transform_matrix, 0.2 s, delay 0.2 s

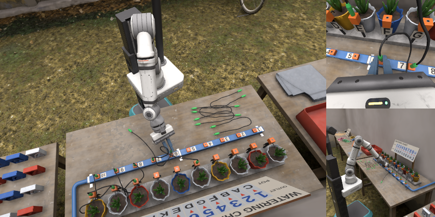R 561 -209 94, 71 -4 -70, -5 -100 0, 11. Base. Camera 802 -364 969, -45 26 -85, 56 83 -5
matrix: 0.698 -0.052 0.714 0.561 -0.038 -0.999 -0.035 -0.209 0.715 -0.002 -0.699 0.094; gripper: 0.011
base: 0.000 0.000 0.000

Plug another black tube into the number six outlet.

matrix: 0.695 -0.053 0.717 0.561 -0.039 -0.999 -0.036 -0.210 0.718 -0.003 -0.696 0.090; gripper: 0.000
